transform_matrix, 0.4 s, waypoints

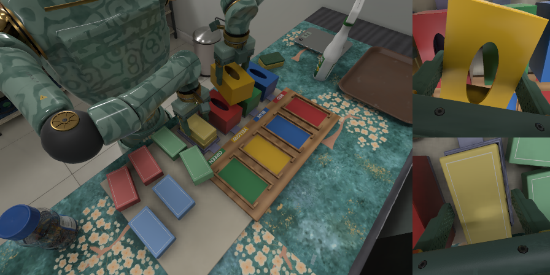R 383 46 76, 14 0 -99, 1 -100 0, 73. L 374 219 164, -1 0 -100, 29 96 -1, 82. Base. Camera 701 -209 609, -41 38 -83, 71 71 -2
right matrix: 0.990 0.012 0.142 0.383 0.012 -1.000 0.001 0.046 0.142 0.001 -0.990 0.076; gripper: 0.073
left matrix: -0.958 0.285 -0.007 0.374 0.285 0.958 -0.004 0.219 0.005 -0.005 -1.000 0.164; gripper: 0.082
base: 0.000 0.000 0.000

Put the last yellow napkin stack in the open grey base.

right matrix: 0.990 0.011 0.142 0.388 0.011 -1.000 0.001 0.046 0.142 0.001 -0.990 0.075; gripper: 0.079
left matrix: -0.958 0.285 -0.007 0.375 0.285 0.958 -0.004 0.219 0.006 -0.005 -1.000 0.164; gripper: 0.072
